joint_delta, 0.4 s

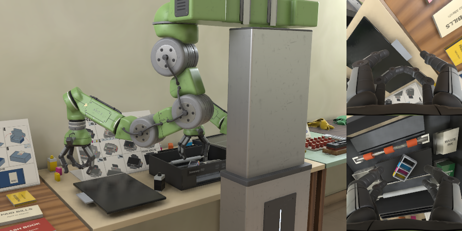R joints -6 -17 52 78 120 147 50, 455 -160 104, 0 0 -100, 25 97 0, 85, tips 18 -50 146, 18 51 147, -18 50 147, -18 -50 147. L joints 29 -21 73 60 59 -146 -102, 423 385 143, 0 0 -100, 66 75 0, 66, tips 18 41 146, 18 -41 146, -18 -5 139, -18 5 139. Torso joints 743. Base. Camera -846 832 567, 82 -55 -17, -56 -83 0

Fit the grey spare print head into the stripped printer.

R500512479526466540652501t500500500i500501499m500500500r500500500 L500500500500500500500501t500500500i500500500m500520487r500480487 B500500500
